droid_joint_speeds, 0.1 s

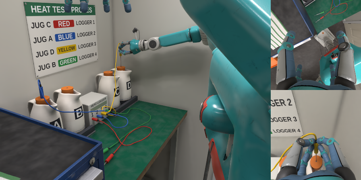R joints 44 105 -62 78 112 5 135, 545 -741 335, 94 -27 -20, -32 -61 -72, 13, tips 0 -11 122, 11 0 121, 0 16 123, -14 0 123. L joints 145 9 -114 23 -23 115 -45, 417 -37 543, 0 0 -100, 0 -100 0, 126, tips 0 73 123, 73 0 123, 0 -73 123, -73 0 123. Torso joints 413. Base. Camera 230 468 532, 18 -92 -34, -98 -19 0

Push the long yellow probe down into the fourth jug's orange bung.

[0.02, 0.00, -0.01, 0.00, 0.03, 0.00, -0.03, 1.00, 0.000, 0.000, 0.000, 0.000, 0.000, 0.000, 0.000, 0.000, 0.000, 0.000, 0.000, 0.000, 0.00, 0.00, 0.00, -0.01, 0.00, 0.00, 0.00, 0.00, 0.000, 0.000, 0.000, 0.000, 0.000, 0.000, 0.000, 0.000, 0.000, 0.000, 0.000, 0.000, 0.000, 0.000, 0.000, 0.00]
